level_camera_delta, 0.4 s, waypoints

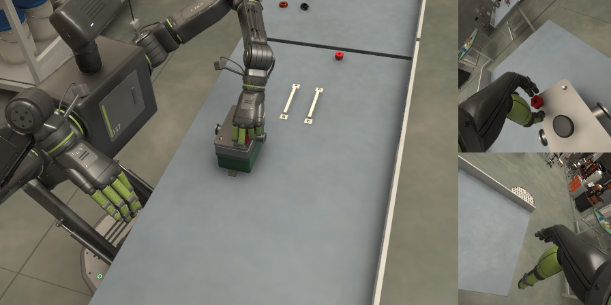R -278 736 612, 0 100 0, 88 0 -48, 96, tips 15 -12 123, 21 106 124, 4 106 125, -13 107 122, -28 104 102. L -22 957 985, 1 100 2, 32 -2 95, 40, tips 15 -19 124, 23 -75 125, 6 -74 125, -10 -40 66, -22 -39 59. Base. Camera 1092, -5 72 70, 100 7 0

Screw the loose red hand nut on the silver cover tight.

R500500500500500500500t500500500 L501499501499429500500t500500500i500500500m500500500r500500500l501500501 B500500500
